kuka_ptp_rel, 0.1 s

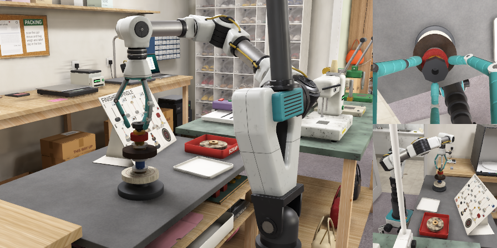R joints 128 19 -101 93 -61 89 24, 465 51 228, 0 0 -100, -68 -73 0, 53, tips 0 -33 200, 28 17 200, -29 16 200. Torso joints 257. Base. Camera -404 931 519, 60 -77 -23, -79 -61 0

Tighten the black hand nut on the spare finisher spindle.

PTP_REL {A1 -1.41, A2 -0.18, A3 1.78, A4 -0.41, A5 -1.14, A6 1.40, A7 -11.36}
GRIP(52.5)
